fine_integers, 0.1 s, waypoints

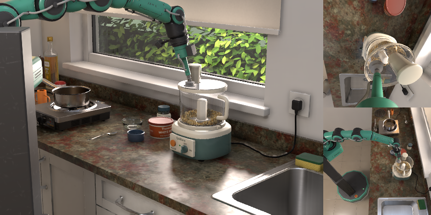R 446 -548 242, 2 -26 -97, 87 -48 15, 0. Camera -1426 -488 678, 97 3 -26, 3 -100 0
44603,-54791,24197,25064,14562,-1670,0

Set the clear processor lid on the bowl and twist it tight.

45109,-54134,22392,25214,14289,-1786,4000
